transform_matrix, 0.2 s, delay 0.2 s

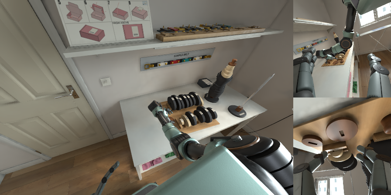R 482 -450 77, -22 -67 -71, 92 -38 8, 73, tips 0 -46 145, 12 45 147, -12 45 147. L 196 18 308, 15 -99 5, -90 -16 -40, 126, tips 0 75 145, 12 -74 147, -12 -74 147. Base. Head -26 43. Camera 126 -36 784, 66 -32 -68, -44 -90 0
right matrix: 0.325 0.921 -0.217 0.482 0.641 -0.383 -0.666 -0.450 -0.696 0.077 -0.714 0.077; gripper: 0.073; thumb: 0.000 -0.046 0.145; index: 0.012 0.045 0.147; middle: -0.012 0.045 0.147
left matrix: -0.401 -0.904 0.148 0.196 -0.009 -0.157 -0.987 0.018 0.916 -0.397 0.055 0.308; gripper: 0.126; thumb: 0.000 0.075 0.145; index: 0.012 -0.074 0.147; middle: -0.012 -0.074 0.147
base: 0.000 0.000 0.000
head: -0.451 0.752

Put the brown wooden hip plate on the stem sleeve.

right matrix: 0.315 0.928 -0.198 0.480 0.651 -0.363 -0.667 -0.482 -0.691 0.081 -0.719 0.044; gripper: 0.074
left matrix: -0.401 -0.904 0.148 0.196 -0.009 -0.157 -0.988 0.017 0.916 -0.398 0.055 0.309
